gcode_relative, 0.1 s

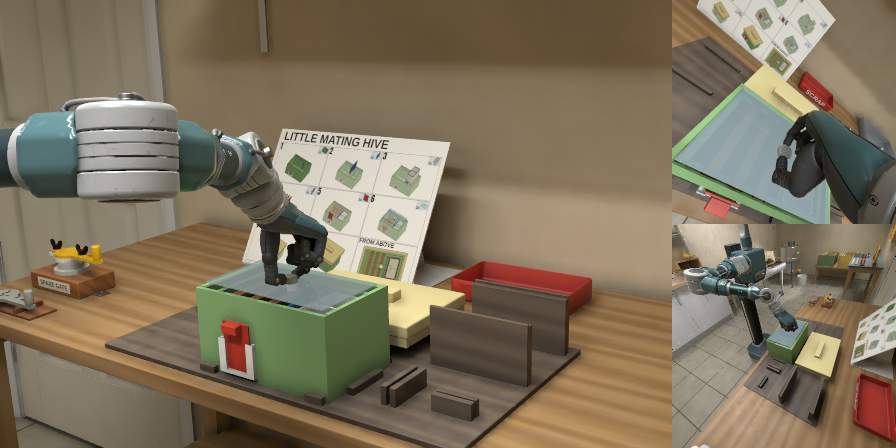R 547 -359 138, -1 0 -100, 100 -2 -1, 8, tips 17 31 106, 18 63 108, 6 45 63, -10 42 56, -22 42 51. Base. Camera -405 -1173 553, 77 59 -25, 60 -80 -4

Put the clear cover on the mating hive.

G91 G1 X-0.6 Y0.2 Z-2.7 A0.0 B0.0 C0.0 S0.0
